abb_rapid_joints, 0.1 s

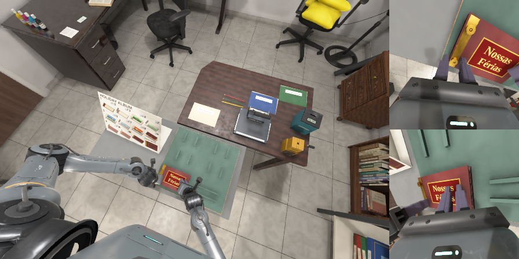R joints -22 3 -45 86 6 -35 -141, 212 94 53, 32 44 -84, -1 -88 -47, 13. L joints 19 53 -87 104 -32 -47 -55, 173 241 50, 0 0 -100, 20 -98 0, 27. Torso joints 632. Base. Camera 212 20 979, 34 13 -93, 35 -94 0
T_ROB_R: MoveAbsJ [-22.3,2.8,-44.7,85.7,6.5,-35.0,-140.9], vmax, fine, tool0;
T_ROB_R: g_MoveTo 13.3;
T_ROB_L: MoveAbsJ [18.8,52.5,-86.9,104.0,-32.4,-47.2,-55.2], vmax, fine, tool0;
T_ROB_L: g_MoveTo 26.9;
Set_torso [631.5];
Set_base [0.0,0.0,0.0];

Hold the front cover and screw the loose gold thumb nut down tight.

T_ROB_R: MoveAbsJ [-22.2,2.7,-44.6,85.2,6.4,-34.8,-140.8], vmax, fine, tool0;
T_ROB_R: g_MoveTo 13.8;
T_ROB_L: MoveAbsJ [12.9,52.3,-79.3,103.9,-33.1,-48.5,-32.5], vmax, fine, tool0;
Set_base [0.0,0.1,0.0];
